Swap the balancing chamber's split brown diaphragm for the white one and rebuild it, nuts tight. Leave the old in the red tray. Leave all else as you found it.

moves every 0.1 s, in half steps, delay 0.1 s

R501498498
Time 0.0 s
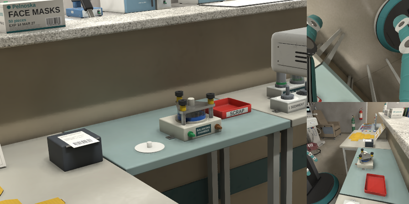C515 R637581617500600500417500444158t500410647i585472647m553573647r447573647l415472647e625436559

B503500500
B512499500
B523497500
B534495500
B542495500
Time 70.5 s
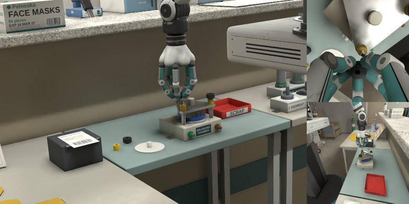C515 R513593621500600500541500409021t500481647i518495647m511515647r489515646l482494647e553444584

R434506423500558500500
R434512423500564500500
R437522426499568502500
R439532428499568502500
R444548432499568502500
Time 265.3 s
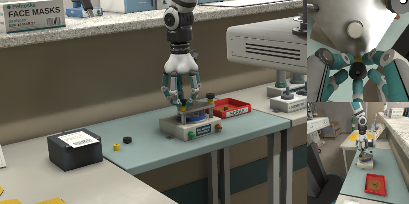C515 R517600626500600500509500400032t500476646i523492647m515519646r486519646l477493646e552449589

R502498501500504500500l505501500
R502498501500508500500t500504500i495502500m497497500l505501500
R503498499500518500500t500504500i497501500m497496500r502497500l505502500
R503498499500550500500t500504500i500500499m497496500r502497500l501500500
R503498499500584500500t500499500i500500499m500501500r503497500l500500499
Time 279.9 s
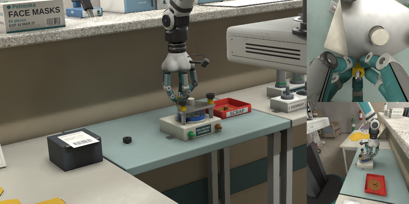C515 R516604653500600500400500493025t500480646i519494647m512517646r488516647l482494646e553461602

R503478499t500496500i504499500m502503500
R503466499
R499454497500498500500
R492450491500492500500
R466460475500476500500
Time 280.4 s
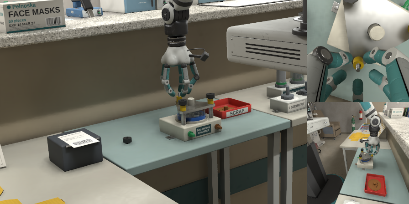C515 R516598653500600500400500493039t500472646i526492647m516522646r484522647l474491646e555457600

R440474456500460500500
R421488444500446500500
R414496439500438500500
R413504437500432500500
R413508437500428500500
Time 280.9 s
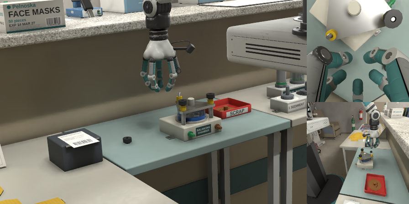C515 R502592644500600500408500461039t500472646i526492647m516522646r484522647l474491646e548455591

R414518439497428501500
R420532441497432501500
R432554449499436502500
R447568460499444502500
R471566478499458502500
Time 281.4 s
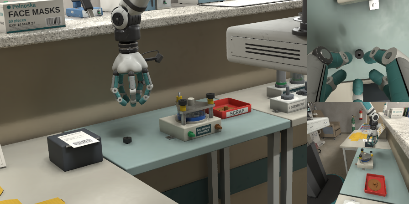C515 R477600626501600500455500411039t500472646i526492647m516522646r484522647l474491646e535463585

R488550490501474503500
R499526497501488503500
hold
R504498501500500500500
hold
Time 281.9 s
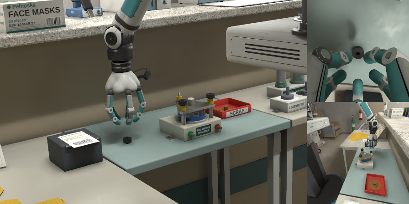C515 R473611623500600500476500403039t500472646i526492647m516522646r484522647l474491646e530472585

hold
R503516499
R504536499
R504556499
R502564501
R502554501
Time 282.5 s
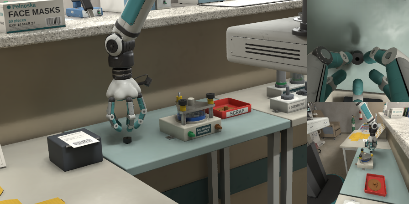C515 R473618623500600500476500403039t500472646i526492647m516522646r484522647l474491646e528477587

R503536499
R503516499
hold
R502496501
hold
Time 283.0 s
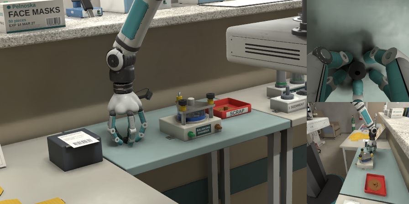C515 R473627623500600500476500403039t500472646i526492647m516522646r484522647l474491646e526485588

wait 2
R503498499500498500500t500503500i496501500m498497500r503496500l503501500
Rt500505500i495502500m497496500r503495500l504501500
Ri495502500r504495500l504501500
Rt500505500i495502499m497496500r504495499l504501500
Rt500505500i495501499m497496500r504495499l504502500
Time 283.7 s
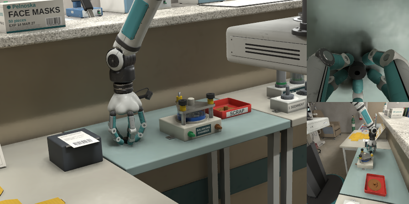C515 R473627623500600500477500403031t500477646i523493647m514519647r487518647l477492646e526485588

Ri495501500m497496500r503495500l504502500
Rt500499500i496501500m497496500r500499500l505502500
Rt500502499i499500499m499498499r501498499l502500499
R502498501t500505498i495502497m496495497r504494496l506502497
R502496501t500509496i491503494m494491494r507490494l510503494
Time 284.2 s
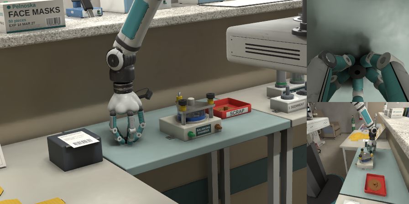C515 R473627623500600500477500403024t500479647i519494647m512516648r489516647l480493647e526484588

R502478501500498500500t500510496i488504494m492490493r508489493l512504494
R506456502500494500500i489503494l511504494
R511428506499488502500
R522410511500480500500
R535402522500474500500t500509495
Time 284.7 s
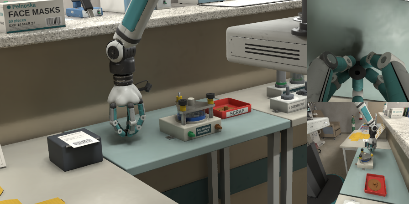C515 R474619624500600500481500402022t500481647i518495646m511515646r489514647l481493646e528478587

R549410530500470500500
R565424541500468500500
R575438549498468499500
R583454556498468499500
R586468559501468498500
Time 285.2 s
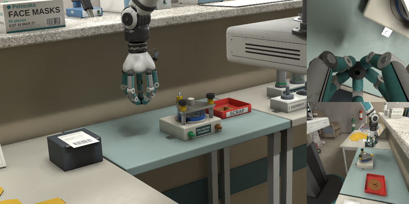C515 R485599632500600500505500400022t500481646i518495646m511515646r489514647l481494646e541459589

R590478560501470498500
R588486559500472500500
R584496554500474500500
R572502546500480500500
R547510532501488498500
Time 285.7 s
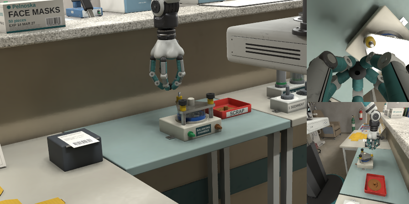C515 R510593649500600499534500406022t500481646i518495646m511515646r489514647l481494646e553454596

R522518515503494499500
R508514502
hold
R503498499500500500500i490501495r509490493l511505494
hold
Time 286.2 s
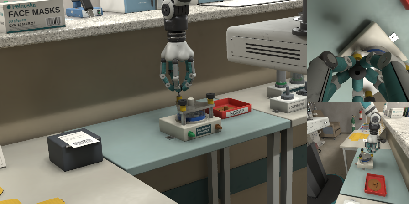C515 R516596653500600500540500408022t500481646i518495646m511515646r489514647l481494646e555456599

hold
hold
hold
R503500499
R503504499
R503508499
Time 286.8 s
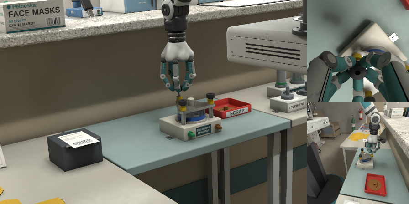C515 R516596653500600500540500408022t500481646i518494646m511515646r490515647l481494646e555456599

R502508501
R502508501
R503510499
R503510499
hold
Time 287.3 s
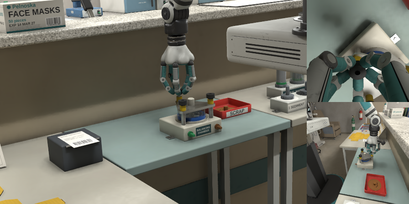C515 R516599653500600500540500408022t500481646i518494646m511515646r490515647l481494646e555458600

hold
hold
R503498499499512502500
R503498499499528502500
R502498501500560500500i490503495m491491494r507489493l510503495
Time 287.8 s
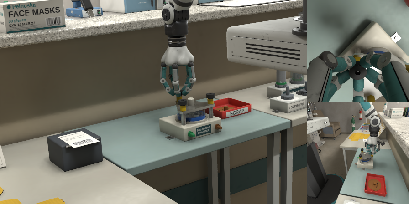C515 R516599653500600500534500406022t500481646i518494646m512515646r490515646l481494646e554458600

R502498501500588500500
R503498499500602500500
R503498499500606500500
R503498499500608500500
R503498499500608500500
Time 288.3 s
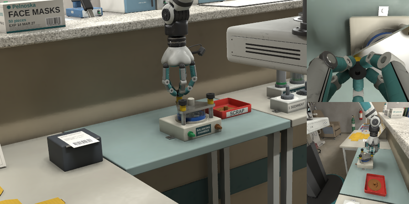C515 R516600653500600500453500412022t500481646i518494646m511515647r490515646l481494646e554458600

R504498499500606500500
R504498499500606500500
R504498499500606500500
R503498499500606500500
R503498499500606500500
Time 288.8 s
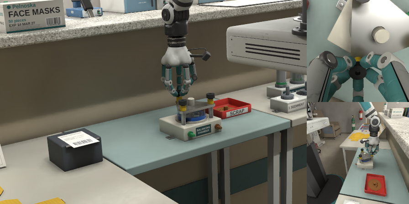C515 R516600653500600500402500480022t500481646i518494646m511515647r490515647l481494646e554458600

R504498499500606500500
R504498499500608500500
R504498499500608500500
R503498499500606500500
R503498499500606500500
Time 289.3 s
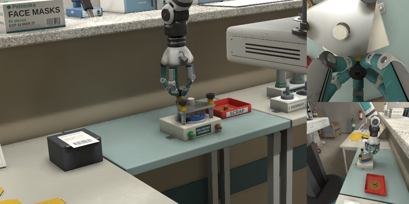C515 R516600653500600500436500577022t500481646i518494646m511515647r490515647l481494646e554458600

R503498499500606500500
R503498499499606502500
R503498499499608502500
R503498499500608500500
R503498499500606500500
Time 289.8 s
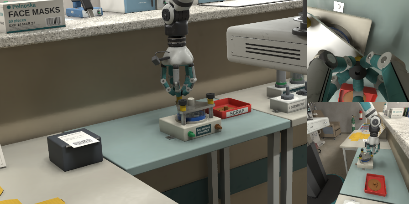C515 R516600653500600500528500596022t500481646i518494646m511515647r490515646l481494646e554458600

R503498499500606500500
R503498499500606500500t500508496m491490493r506488493
R503498499500606500500
R503498499500608500500
R503498499500608500500
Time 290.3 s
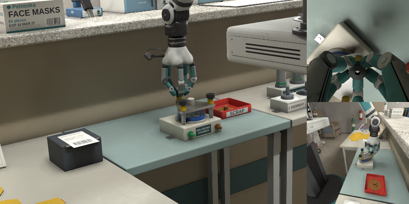C515 R516600653500600500595500531022t500481646i518494646m511515646r490515646l481494646e554458600

R503498499500606500500
R503498499500606500500
R503498499500606500500
R503498499500580500500
R503498499502538501500
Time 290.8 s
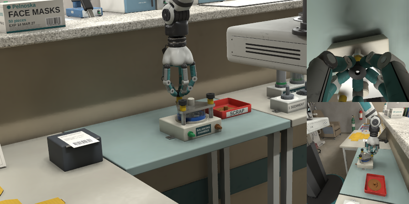C515 R516600653500600499580500440022t500481646i518494646m511515646r489514646l481494646e555458600

hold
R502498501500500500500
hold
Rm492491494r507490494l510503495
Rt500504498i495501498m496496497r503495497l505502498
R503498499500498500500t500499500i500500501m500499500r500499500l500501500
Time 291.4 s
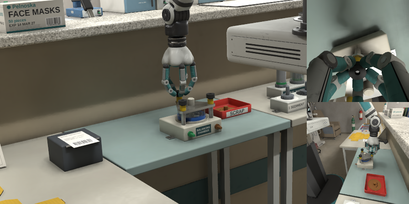C515 R516600653500600500574500433022t500481646i518494646m511515646r489515646l481494646e554458600

R503498499500490500500i501500500m500501500r499500500l499500500
R501498498500480500500t500499500m500501500r500501500
R500500500500454500500i501499499m501501499r500501499l499500499
R502500501500420500500t500498499i501499499r499501499l499500499
R503498499500398500500t500497500i502498500m502502500r499503500l497499500
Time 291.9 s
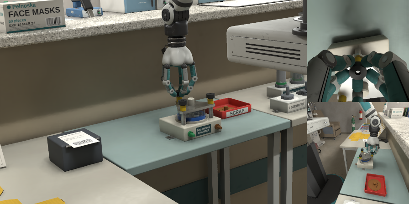C515 R516600653500600500589500454026t500479646i520495646m512517646r488516647l480493646e554458600

R503498499500392500500i502498500r499503500l498499500
R503498499500392500500i501499500r500502500
R503498499499390502500r499501500
R503498499499390502500i501500500m501501500r499501500
R504498501500392500500i501500501l499500501
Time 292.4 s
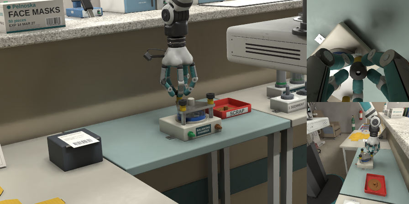C515 R516600653500600500587500549031t500476646i522493646m514519647r486519647l478492646e554458600

R502498501500392500500
R503498499500390500500
R503498499500390500500
R503498499500392500500
R502498501500392500500
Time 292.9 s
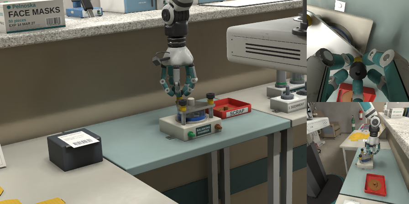C515 R516600653500600500505500600032t500476646i523493647m514519647r486519647l476492647e554458600

R503498499500392500500
R503498499500392500500
R503498499500390500500
R502498501500390500500
R502498501500392500500
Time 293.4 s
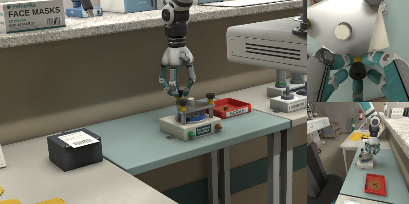C515 R516600653500600500419500558032t500476646i523493647m514519647r486519647l476492647e554458600

R503498499500392500500
R503498499500390500500
R503498499500390500500
R503498499500392500500
R503498499500392500500
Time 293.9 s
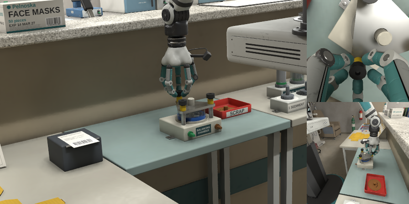C515 R516600653500600500404500472032t500476646i523493647m514519647r486519647l476492647e554458600

R503498499500392500500
R502498501500392500500
R502498501500390500500
R503498499500390500500
R503498499500392500500
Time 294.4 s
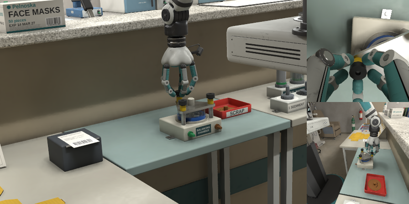C515 R516600653500600500481500402032t500476646i523493647m514519647r486519647l476492647e554459600

R503498499500420500500
R503498499500462500500
hold
hold
Rt500502500i498501500m499499500r501498500l503501500
R502498501499504502500t500505500i495502500m497496500r503496500l505502500
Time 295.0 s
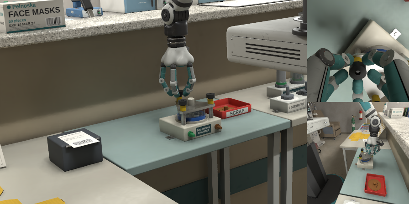C515 R516600653501600500527500404032t500476646i523493647m514519647r486519647l476492647e554458600

R502498501499510502500l505502500
R504498499500522500500t500505500i495502500m497496500r503496500l506502500
R503498499500554500500i499500500m497496500r503496500l506502500
R503500499500584500500t500502499i496501498m498498499r502498499l504501498
R503500499500600500500t500505497i491503495m495494496r504494496l508502495
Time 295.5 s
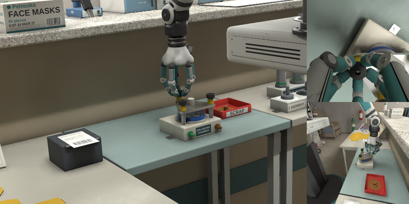C515 R516600653500600500507500400024t500481647i520494648m512516647r488516647l481494648e554458600

R503500499500604500500t500508495i487505493m492491493r506490493l512503492
R503500499500606500500t500509495i487505493m492490493r507490493l514503492
R503498499500604500500m492491494
R503498499500604500500
R503498499500604500500l513502493
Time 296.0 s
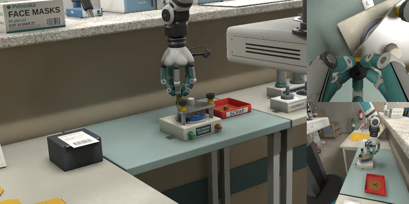C515 R516600653500600500423500436021t500481646i518494647m512515646r489515646l482495647e554459600

R503498499500604500500
R503498499500604500500
R503498499500606500500
R503498499500606500500
R503498499500604500500
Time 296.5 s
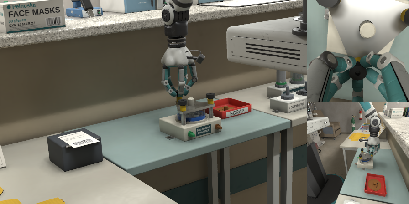C515 R516600653500600500403500526021t500481646i518494647m511515646r489515646l482495647e554459600

R503498499500604500500
R503498499500606500500
R503498499500608500500
R503498499500608500500
R503498499502608501500
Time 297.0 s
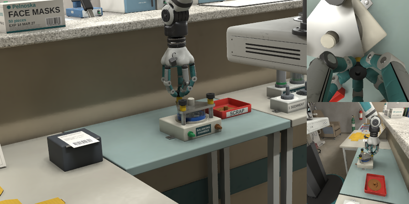C515 R516600653501600500467500594021t500481646i518494647m511515646r489515646l482495647e554459600

R503498499502610501500m492492494r506491494l514501493
R503496499500610500500
R503498499500610500500
R503498499500610500500
R503496499500610500500
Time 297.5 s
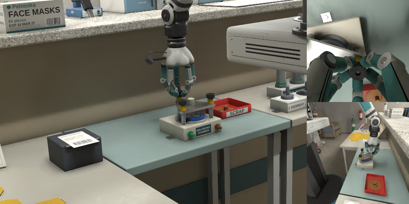C515 R516600653501600500562500579022t500482646i519495647m511515646r489515646l482494647e554459600

R503498499500610500500
R503498499502610501500
R503498499502610501500i487503493m492491494
R503498499500610500500
R503498499500610500500
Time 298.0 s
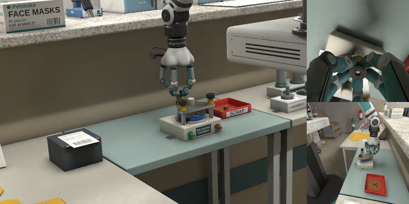C515 R516600653500600500599500489022t500481646i519495647m511515646r489515646l482494647e554459600

R503496499500592500500
R503496499500552500500
hold
hold
hold
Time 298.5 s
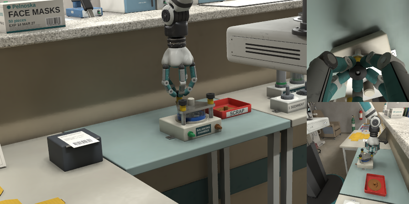C515 R516600653500600500574500432022t500481646i518494646m511515646r489515646l482494647e554459600

hold
hold
Ri487502494r507492495
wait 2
Rt500505497i492502496m495495496r504495497l508501496
R503496499500496500500t500501499i499500499m499499499r501499499l501500499
R503496499500486500500t500499500i501500500m500501500r499500500l499500500
R503496499499472502500m500501500r500501500
R502496501499440502500t500499500m501501500r500501500
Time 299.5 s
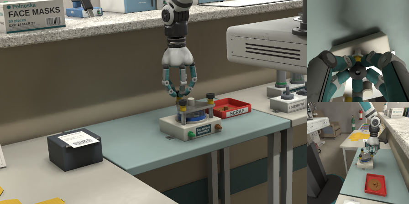C515 R516600653500600500579500438024t500480646i520494647m512516646r487515646l480494647e554459600

R502496501500408500500i500499500l499500500
R503498499500394500500t500497500i503498500m502502500r499503500l497499500
R503498499500392500500r499503499
R503498499500392500500i502499500r499502500
R502498501500390500500i501500500m501501500l498499500
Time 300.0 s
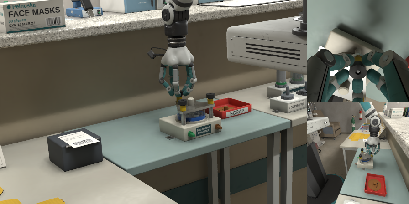C515 R516600653500600500600500509029t500477646i522493647m513518646r487518646l478493647e554458600

R502498501500390500500m501501500
R503498499499392502500t500499500r500501500
R503498499499392502500
R504498499500392500500
R504498499500390500500
